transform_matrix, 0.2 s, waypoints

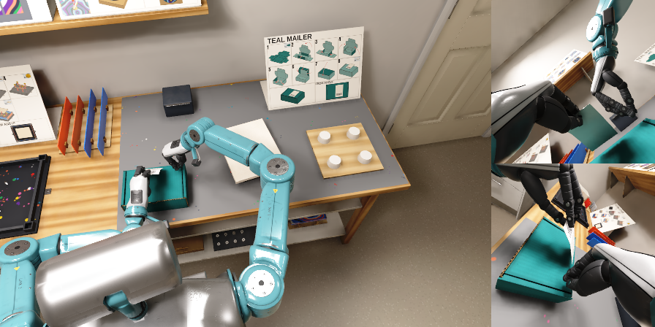R 625 -115 909, 0 0 -100, 46 89 0, 0, tips 12 44 122, 23 48 125, 4 53 126. L 583 -17 965, 86 -19 -47, -46 10 -88, 0, tips 15 -39 124, 21 -50 125, 5 -50 125. Base. Camera -95 -155 1887, 55 -16 -82, -28 -96 0
right matrix: -0.886 0.464 0.002 0.625 0.464 0.886 0.002 -0.115 -0.001 0.002 -1.000 0.909; gripper: 0.000; thumb: 0.012 0.044 0.122; index: 0.023 0.048 0.125; middle: 0.004 0.053 0.126
left matrix: -0.211 -0.461 0.862 0.583 -0.978 0.098 -0.187 -0.017 0.002 -0.882 -0.471 0.965; gripper: 0.000; thumb: 0.015 -0.039 0.124; index: 0.021 -0.050 0.125; middle: 0.005 -0.050 0.125
base: 0.000 0.000 0.000

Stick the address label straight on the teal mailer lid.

right matrix: -0.886 0.464 0.000 0.634 0.464 0.886 0.002 -0.126 0.001 0.001 -1.000 0.926; thumb: 0.014 0.044 0.122; index: 0.024 0.049 0.126; middle: 0.003 0.051 0.125
left matrix: -0.211 -0.460 0.862 0.580 -0.977 0.098 -0.187 -0.017 0.002 -0.882 -0.471 0.960; thumb: 0.015 -0.049 0.121; index: 0.021 -0.042 0.122; middle: 0.004 -0.047 0.124
